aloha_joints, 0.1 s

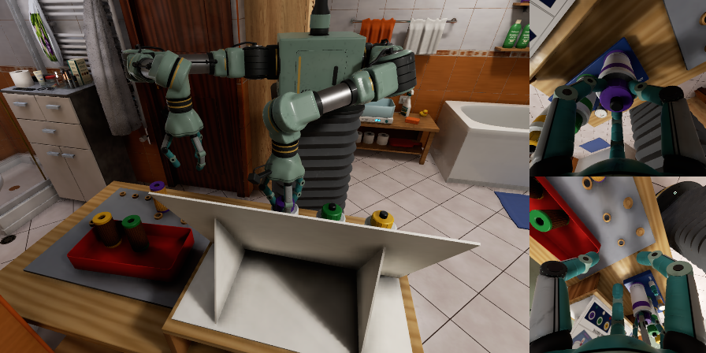R joints 102 76 -95 119 -123 116 79, 384 -400 249, 0 0 -100, -26 96 0, 61, tips 0 -39 147, 34 19 146, -33 19 146. L joints 97 -13 -106 63 -103 93 -66, 503 -146 186, 0 0 -100, -37 -93 0, 38, tips 0 24 145, 23 -12 145, -26 -17 146. Torso joints 436. Base. Camera 1042 -192 626, -83 0 -55, 1 100 -2
[1.699, -0.219, -1.852, 1.101, -1.806, 1.618, -1.154, 0.27, 0.000, 0.024, 0.145, 0.023, -0.012, 0.145, -0.026, -0.017, 0.146, 1.782, 1.325, -1.655, 2.075, -2.145, 2.026, 1.381, 0.43, 0.000, -0.039, 0.147, 0.034, 0.019, 0.146, -0.033, 0.019, 0.146, 0.436, 0.000, 0.000, 0.000]

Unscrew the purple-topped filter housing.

[1.685, -0.216, -1.824, 1.106, -1.844, 1.649, -0.484, 0.16, 0.000, 0.006, 0.137, -0.001, -0.002, 0.133, 0.000, 0.002, 0.132, 1.783, 1.328, -1.654, 2.079, -2.145, 2.026, 1.382, 0.43, 0.000, -0.039, 0.146, 0.034, 0.019, 0.146, -0.033, 0.019, 0.146, 0.436, 0.000, 0.000, 0.000]
